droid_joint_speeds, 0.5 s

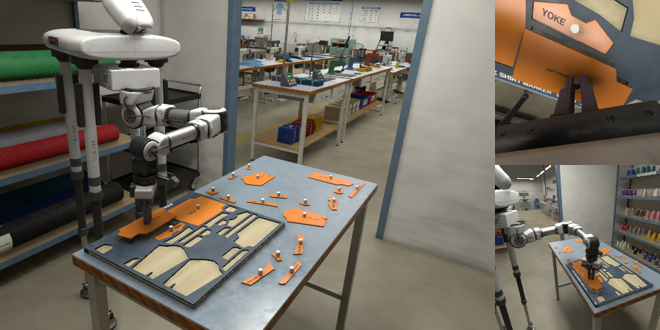R joints -29 95 91 103 85 88 50, 702 -194 52, -1 1 -100, 83 -56 -1, 11. Torso joints 597. Base. Camera 1651 -632 622, -71 61 -35, 64 77 6

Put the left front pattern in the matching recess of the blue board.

[0.00, -0.03, 0.03, 0.00, 0.03, -0.03, -0.01, 1.00, 0.000, 0.000, 0.000, 0.000]
